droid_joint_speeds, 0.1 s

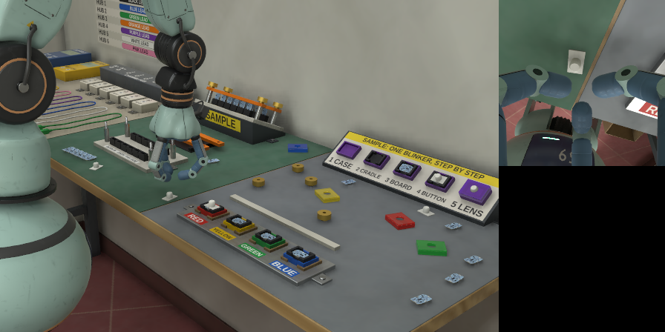R joints -3 17 138 10 20 94, 278 32 846, -7 6 -100, -19 -98 -5, 20, tips 0 -18 133, 16 9 133, -15 9 133. Torso joints 253. Base. Camera -369 -965 1327, 60 71 -36, 76 -65 0

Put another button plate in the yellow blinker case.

[-0.07, 0.08, -0.02, -0.02, -0.03, 0.36, 0.86, 0.000, 0.000, 0.000, 0.000, 0.000, 0.000, 0.000, 0.000, 0.000, 0.000, 0.000, 0.000, 0.00]
